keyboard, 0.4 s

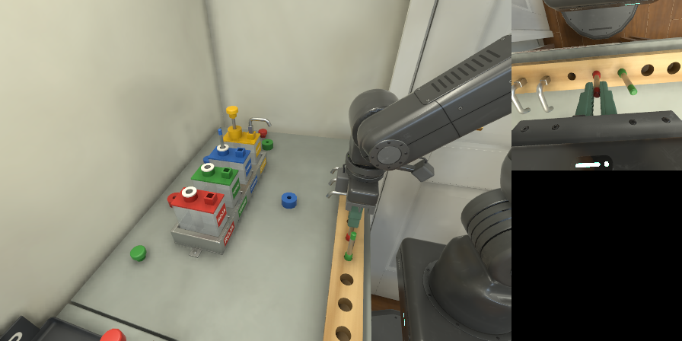R 172 422 373, 0 100 0, -31 0 -95, 9. Base. Camera 516, -4 61 79, 100 7 0

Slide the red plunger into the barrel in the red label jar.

> r12 x9
